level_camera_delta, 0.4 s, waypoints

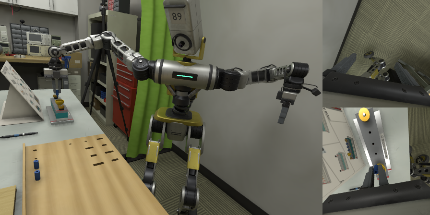R -548 286 1021, 0 100 -1, 85 0 53, 13. L 563 234 779, 0 100 0, -60 0 -80, 110. Base. Camera 441, 3 30 95, 99 -11 0

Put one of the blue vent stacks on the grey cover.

R492541523501496500487 L500500500500501500500 B500500500
